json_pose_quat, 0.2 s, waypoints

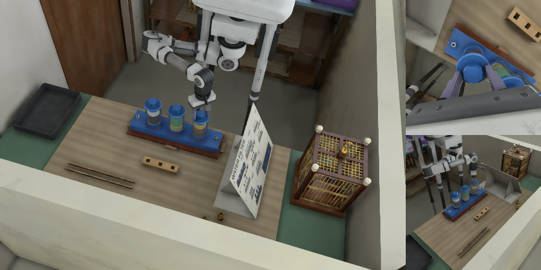R 512 -49 225, 0 1 -100, 70 -72 0, 56. Base. Camera 1520 170 1446, -59 -12 -80, -28 96 7
{"arm": {"position": [0.512, -0.049, 0.225], "rotation": [0.003, -0.926, -0.377, -0.002], "gripper": 0.056}, "base": [0.000, 0.000, 0.000]}

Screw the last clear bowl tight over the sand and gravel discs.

{"arm": {"position": [0.513, -0.050, 0.225], "rotation": [0.003, -0.810, -0.587, -0.001]}}
